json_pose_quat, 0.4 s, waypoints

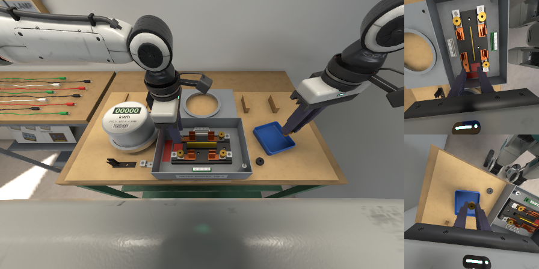R 373 -268 142, 0 0 -100, -27 96 0, 22. L 376 77 112, 1 0 -100, -100 0 -1, 34. Base. Head 0 57. Camera 140 0 474, 54 0 -84, 0 -100 0
{"right": {"position": [0.373, -0.268, 0.142], "rotation": [0.003, -0.135, 0.991, 0.001], "gripper": 0.022}, "left": {"position": [0.376, 0.077, 0.112], "rotation": [0.001, -0.708, 0.706, -0.003], "gripper": 0.034}, "base": [0.000, 0.000, 0.000], "head": [-0.001, 1.002]}

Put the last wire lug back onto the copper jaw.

{"right": {"position": [0.373, -0.267, 0.142], "gripper": 0.000}, "left": {"position": [0.318, 0.182, 0.103], "rotation": [0.000, -0.708, 0.706, 0.000]}, "head": [-0.002, 1.000]}
